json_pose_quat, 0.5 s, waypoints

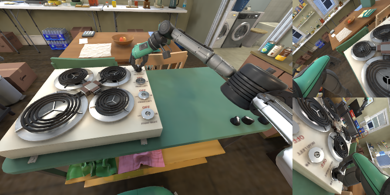R 697 -71 896, 34 5 -94, 0 100 6, 8, tips 13 36 124, 23 59 124, 6 60 125, -10 43 56, -22 41 51. L 513 380 1025, 0 0 -100, -100 0 0, 96, tips 15 12 123, 21 -106 124, 4 -106 125, -13 -107 122, -28 -104 102. Base. Head -10 33. Camera 188 -15 1195, 67 -14 -73, -17 -98 4
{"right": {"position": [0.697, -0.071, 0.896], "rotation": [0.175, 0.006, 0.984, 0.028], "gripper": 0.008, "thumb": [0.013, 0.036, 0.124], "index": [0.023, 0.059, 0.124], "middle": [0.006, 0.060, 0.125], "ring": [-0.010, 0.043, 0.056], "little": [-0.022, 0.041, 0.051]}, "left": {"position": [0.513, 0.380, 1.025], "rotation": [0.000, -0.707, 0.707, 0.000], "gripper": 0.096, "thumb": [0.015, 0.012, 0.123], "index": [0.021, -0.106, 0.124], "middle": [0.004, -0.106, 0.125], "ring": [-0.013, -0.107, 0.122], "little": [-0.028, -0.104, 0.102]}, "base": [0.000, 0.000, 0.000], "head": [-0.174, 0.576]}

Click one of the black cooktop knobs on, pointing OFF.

{"right": {"position": [0.699, -0.073, 0.900], "rotation": [0.167, 0.003, 0.986, 0.022], "gripper": 0.000, "thumb": [0.016, 0.050, 0.119], "index": [0.023, 0.054, 0.124], "middle": [0.006, 0.054, 0.122], "ring": [-0.010, 0.043, 0.055], "little": [-0.021, 0.041, 0.052]}, "left": {"position": [0.517, 0.380, 1.024]}}
